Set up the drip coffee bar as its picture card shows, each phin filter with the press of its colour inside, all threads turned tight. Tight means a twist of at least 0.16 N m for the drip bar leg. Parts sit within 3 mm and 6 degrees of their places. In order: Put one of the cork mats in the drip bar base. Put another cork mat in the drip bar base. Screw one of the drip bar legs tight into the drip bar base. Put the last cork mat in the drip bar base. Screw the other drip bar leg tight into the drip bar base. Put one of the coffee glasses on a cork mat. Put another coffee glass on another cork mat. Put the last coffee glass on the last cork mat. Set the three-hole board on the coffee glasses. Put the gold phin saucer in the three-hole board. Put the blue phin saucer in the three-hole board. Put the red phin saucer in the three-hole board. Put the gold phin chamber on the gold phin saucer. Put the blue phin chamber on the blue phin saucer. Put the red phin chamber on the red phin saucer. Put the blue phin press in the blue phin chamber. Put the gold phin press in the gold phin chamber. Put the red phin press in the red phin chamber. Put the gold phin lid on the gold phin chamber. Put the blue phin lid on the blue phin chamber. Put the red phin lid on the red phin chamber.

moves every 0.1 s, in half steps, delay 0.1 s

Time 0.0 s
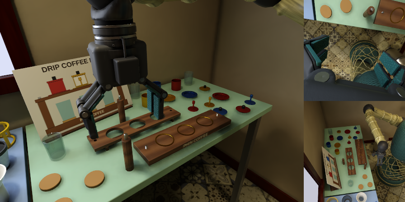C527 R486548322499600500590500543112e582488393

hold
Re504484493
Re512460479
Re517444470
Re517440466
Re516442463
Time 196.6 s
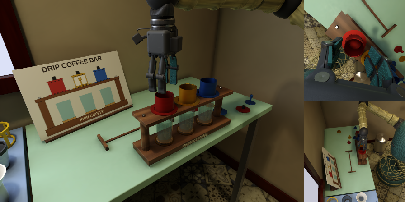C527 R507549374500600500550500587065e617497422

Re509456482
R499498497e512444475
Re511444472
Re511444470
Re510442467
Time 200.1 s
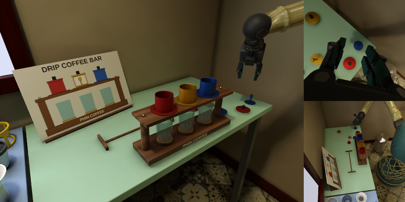C527 R606568442528585544584500446050e704488400

R565560545508526493500
R548558535507520495500
R527546518504512496500
R511532505
R500516500
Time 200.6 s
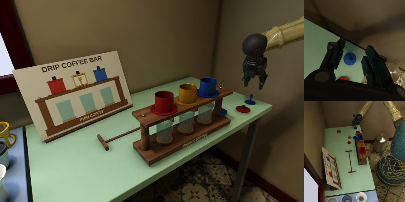C527 R619583451539582542573500432050e708496402

R498504499
hold
hold
R501520498500500500477
R502540496
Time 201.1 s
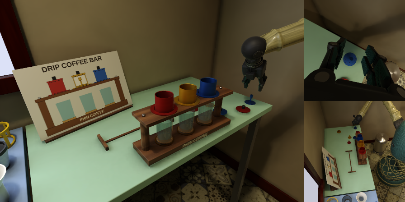C527 R619585451539582543573500432050e707496403

R501544498
R500532500
R501516498
hold
hold
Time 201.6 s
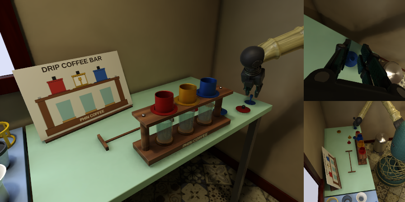C527 R620593451539582542573500432027e705498405

R498498499500500500482
hold
hold
R500500500
hold
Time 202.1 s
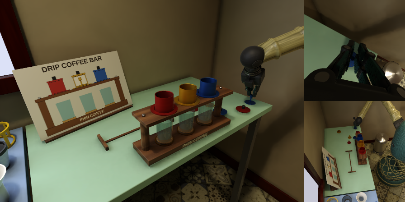C527 R620593451539582542573500432012e705498405

hold
R498476499500498500500e510500494
R494450495500494500500e516492486
R479424483500486500500e512478479
R461410474500476500500e504468478
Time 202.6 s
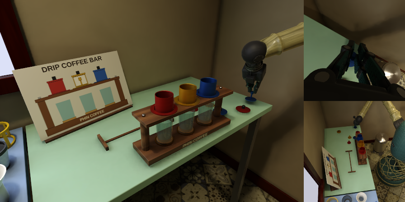C527 R619586450538582543576500434012e707498404

R451406469501470498500e502464479
R448410465501464498500
R446412465500460500500
R444410464500458500500e511478478
R444412464500456500500e517506493
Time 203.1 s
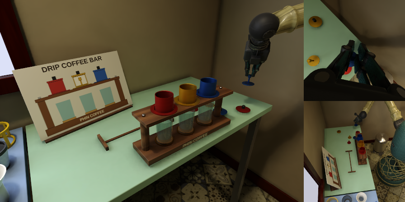C527 R607564442524581553591500458012e709489397

R443414465500454500500e518528504
R442418465497452501500e513524506
R437420460497450501500e504506502
R429426454500450500500e490504511
R425436449500452500500e481496511
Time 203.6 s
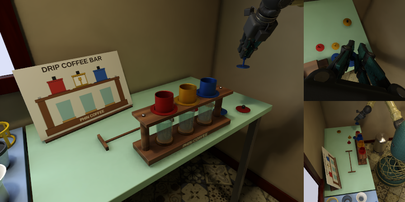C527 R589538431497582558600500505012e711491397

R418452449499452502500e475480506
R413464441499452502500e466470506
R408482437499454502500e457472510
R408502439499458502500
R407516441499462502500
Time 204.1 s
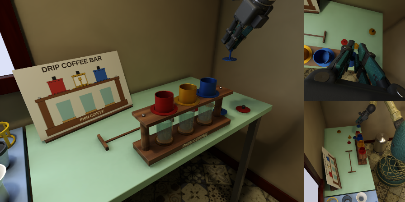C527 R567529415473581552588500547012e703485399

R409520440499466502500
R424530447497472501500
R442538460497478501500
R468540480499488502500
R488534492
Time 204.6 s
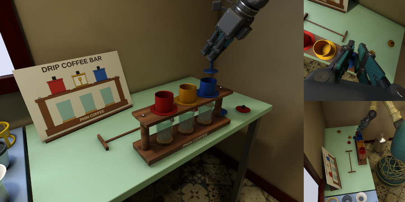C527 R547536402461582543574500567012e687478403

R499518497
R500506500
R498502499500498500500
R500500500
hold
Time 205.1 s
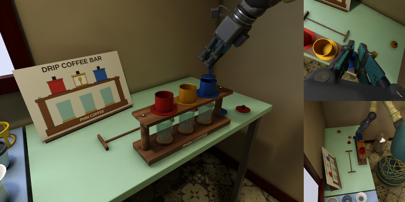C527 R546539402460581542573500568012e685479404

R500500500
R498508499
R498518499
R498530499
R498542499e490516515
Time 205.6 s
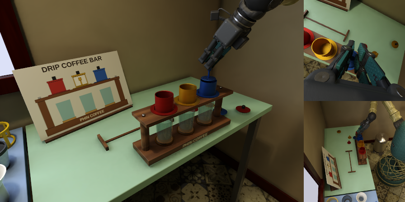C527 R547542402460581543573500568012e685479405

R500546500
R500542500
R500536500
R498528499
R500518500
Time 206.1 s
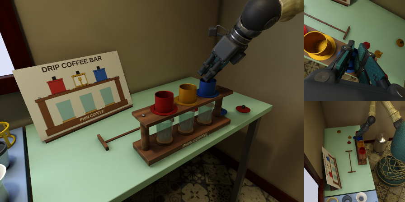C527 R546553402460581542573500568012e683483408

R501510498500500500504
hold
R498500499
hold
hold
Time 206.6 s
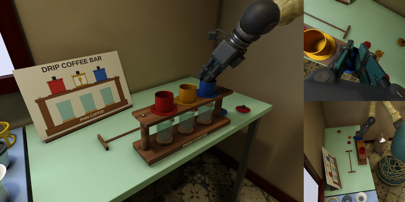C527 R546555402460581542573500568016e683484409

hold
hold
hold
R501500498
R502500496
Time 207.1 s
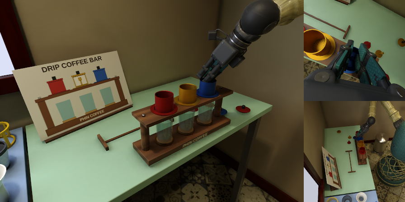C527 R546555402460581542573500568016e683484409

R504500496
hold
hold
hold
R499500497
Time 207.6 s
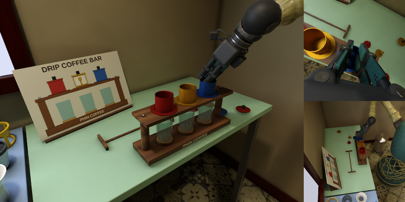C527 R547555401460581542573500568016e683484409

R502500496
R502498496
R502498496
hold
hold
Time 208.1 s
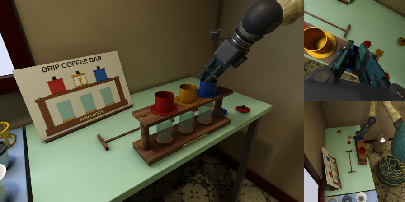C527 R548555401460581542573500568016e683484408

hold
R498484499
R500466500500500500503
R503448508500502500503
R509440522500502500508
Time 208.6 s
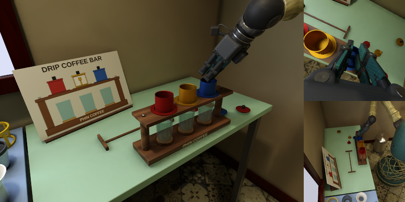C527 R548550401460581542573500568019e684483407

R517446551500504500500e537516494
R529458577500504500507
R535478593500504500500
R536496594500506500508
R534520588500508500500
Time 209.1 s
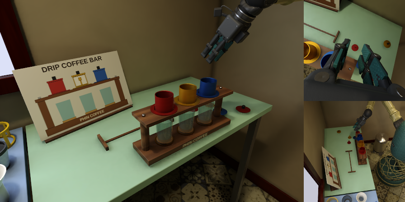C527 R555539419461581543575501566035e695487405

R532542585501508498509
R528560579503506499500
R526570569502508501500
R523582558502508501500
R520588550502506501500e508548515
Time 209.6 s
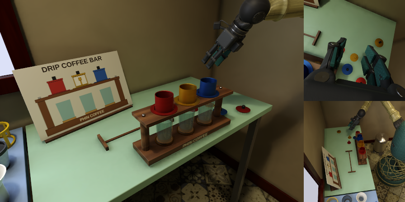C527 R563553440464582546580501561049e702499407

R515596538500506500500
R511598528500506500500
R506590514
R502576505503504499500
R500556500
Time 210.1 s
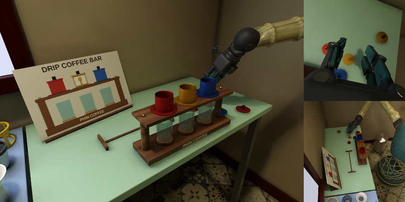C527 R566578449467582547582500557049e703509411

R499536497500500500500
R499516497
hold
hold
hold
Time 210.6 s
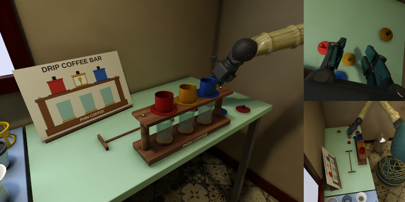C527 R566585449467581548583500556050e702511413

hold
R498520499500500500478e497512505
R496540498e493518510
R496544498
R499532497
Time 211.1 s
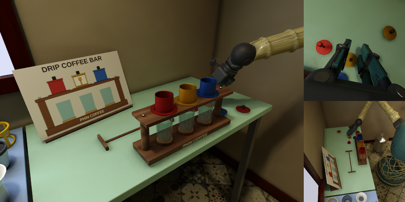C527 R566590449467582548583500556028e701513414

R501514498
hold
R500500500
R498500499500500500482
hold
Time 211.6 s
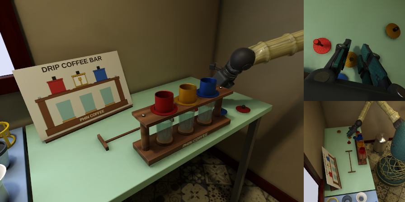C527 R566593448467581548583500556027e700514415

hold
hold
hold
hold
R499476497
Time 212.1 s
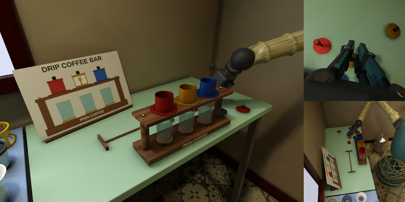C527 R566593448467581548583500556012e700514415

R496448494
R487422480500496500500
R478408467500494500500e496464489
R471402459500494500500e489460490
R468402455500492500500e485456490
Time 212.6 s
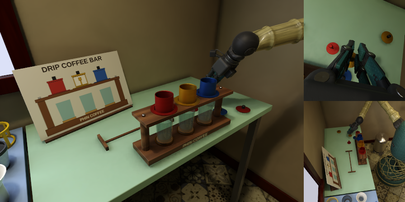C527 R563576444465581547581501559012e701508412

R468404453500490500500e484452488
R467404450501490498500e481450488
R467406450500490500500
R464408451498488499500
R464412447498488499500
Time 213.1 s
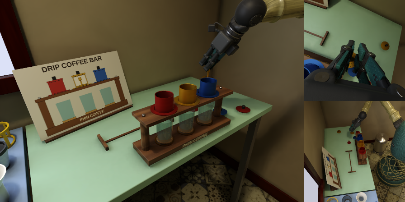C527 R554550431462581544575500566012e696496409

R459414442500490500500
R455424433500490500500
R449438426500490500500
R444458419500490500500
R440480413500490500500e440458495
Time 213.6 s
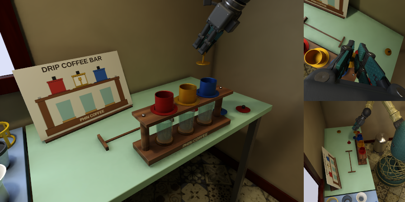C527 R542530413458581540569500573012e687481405

R440502410500490500500
R440518413499490502500
R450532424499492502500
R462540441
R479538470
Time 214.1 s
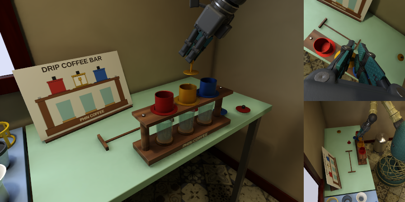C527 R527533391455581537563500578012e669470404

R494532490
R500518500
R502506501500498500500
hold
hold
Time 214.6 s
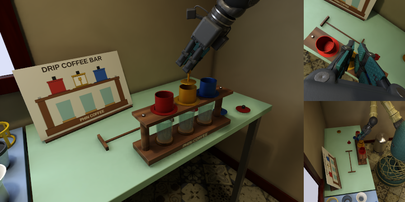C527 R526539389455581536562500578012e664469404

R498510499
R498522499
R498534499
R498542499
R500544500
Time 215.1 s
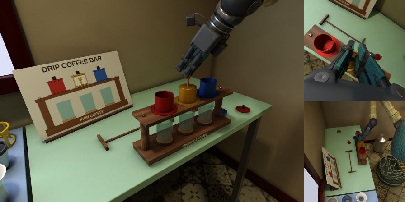C527 R525543388455581536562500578012e662470405

R500544500
R501538498
R501530498
R501518498
R501508498500500500504
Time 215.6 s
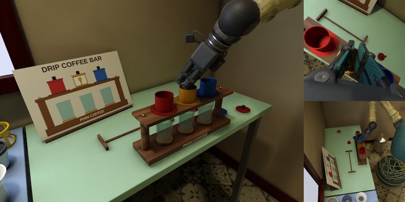C527 R526554388454581536562500578012e659473408

hold
hold
hold
hold
hold
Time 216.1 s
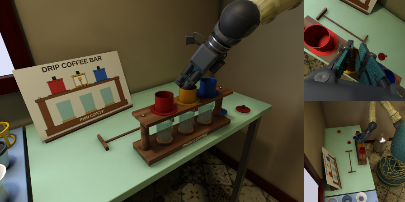C527 R526555388454581536562500578016e659473408

R500484500
R500468500e511496496
R499456506500506500500
R497458519500512500506
R495476547500526500500
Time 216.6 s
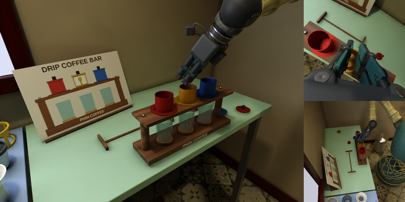C527 R526548390455581537564500576016e661472407

R495500573500540500510
R495520587500550500500
R497526583500556500506
R498526577503558499500
R500526573503560499507e432492498
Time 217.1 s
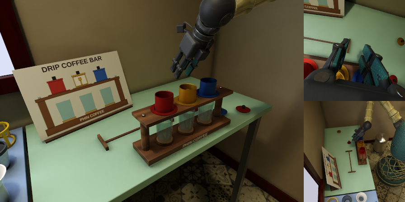C527 R525550409474582551590501544036e653468406

R501526570502560501500e435498501
R507530568502560501506
R513532564503560499500
R520534559501558498500
R532538553501558498500
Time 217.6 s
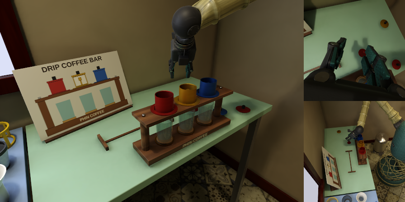C527 R527558428505582558600500490050e637468406

R543542548503558499500
R557548535502558501500
R567554526500556500500
R562554519501546498500
R545554513501534498500
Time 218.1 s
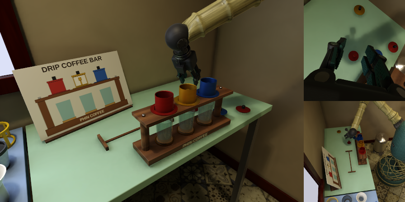C527 R542571438534582547581500441050e630472409

R522544504500520500500
R508530502
R501516498e496512507
Re499508506
hold
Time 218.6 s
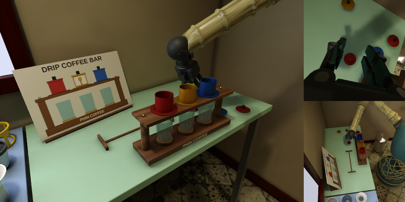C527 R546579440539582542573500432050e629476412

R500498500
R500502500500500500477
R504520500
R509540500
R508548502
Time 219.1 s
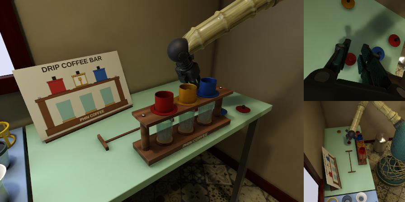C527 R547582440539582542573500432026e629477413

R502546501
R500538500
R500530500
R501518498
hold
